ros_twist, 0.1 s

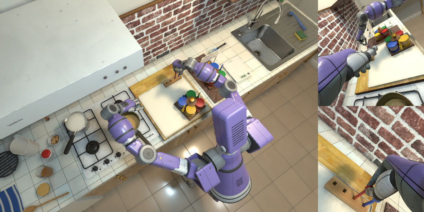R 727 -119 160, 0 0 -100, 99 13 0, 0, tips 15 39 124, 17 54 125, 6 44 71, -10 40 63. L 558 333 299, 0 -10 -100, -31 95 -9, 0, tips 65 -95 80, 23 -80 105, 5 -84 111, -13 -79 106. Base. Camera 96 435 1411, 33 -21 -92, -53 -85 1

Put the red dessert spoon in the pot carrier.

right_twist: {linear: {x: -0.001, y: -0.001, z: 0.047}, angular: {x: 0.00, y: 0.00, z: 0.00}}
right_gripper: {position: 0.000}
right_thumb: {thumb_x: 0.000, thumb_y: 0.000, thumb_z: 0.000}
right_index: {index_x: 0.000, index_y: 0.000, index_z: 0.000}
right_middle: {middle_x: 0.000, middle_y: 0.000, middle_z: 0.000}
right_ring: {ring_x: 0.000, ring_y: 0.000, ring_z: 0.000}
left_twist: {linear: {x: 0.000, y: 0.000, z: 0.000}, angular: {x: 0.00, y: 0.00, z: 0.00}}
left_gripper: {position: 0.000}
left_thumb: {thumb_x: 0.000, thumb_y: 0.000, thumb_z: 0.000}
left_index: {index_x: 0.000, index_y: 0.000, index_z: 0.000}
left_middle: {middle_x: 0.000, middle_y: 0.000, middle_z: 0.000}
left_ring: {ring_x: 0.000, ring_y: 0.000, ring_z: 0.000}
cmd_vel: {linear: {x: 0.000, y: 0.000}, angular: {z: 0.00}}
